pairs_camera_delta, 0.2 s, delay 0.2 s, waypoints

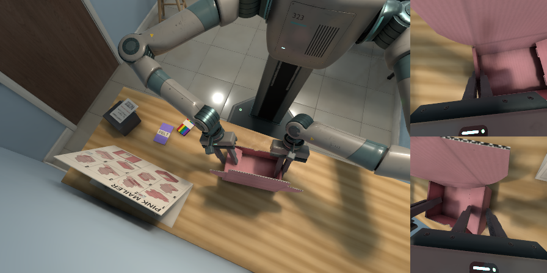R 101 101 880, 37 62 69, -88 -1 48, 44. L 305 157 877, -4 74 68, -97 -20 16, 9. Base. Camera 1753, -5 -39 -92

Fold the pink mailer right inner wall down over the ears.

R: position x=+1 y=+2 z=+5 rotation rx=+0.2 ry=+0.5 rz=-0.2 grip=-1 | L: position x=+0 y=+2 z=+3 rotation rx=-0.1 ry=+1.6 rz=-0.2 grip=-9 | base forward=+0 left=+0 turn_left=+0.0
